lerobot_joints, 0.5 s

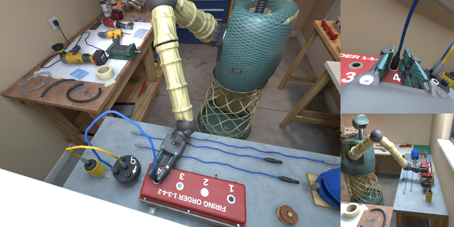R joints 129 9 26 106 8 67 151, 941 -64 987, 100 3 2, 3 -100 0, 24. Torso joints 503. Base. Camera 1038 97 1536, -49 -37 -79, -52 85 -8
{"j1.pos": 129.2, "j2.pos": 9.1, "j3.pos": 25.7, "j4.pos": 105.8, "j5.pos": 7.9, "j6.pos": 67.3, "j7.pos": 151.1, "grip.pos": 22, "t1.pos": 502.7, "forward.pos": 0.0, "left.pos": 0.0, "turn_left.pos": 0.0}

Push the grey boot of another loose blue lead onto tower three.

{"j1.pos": 133.6, "j2.pos": 10.2, "j3.pos": 24.2, "j4.pos": 113.1, "j5.pos": 6.4, "j6.pos": 67.1, "j7.pos": 150.8, "grip.pos": 22, "t1.pos": 503.2, "forward.pos": 0.1, "left.pos": 0.0, "turn_left.pos": 0.0}
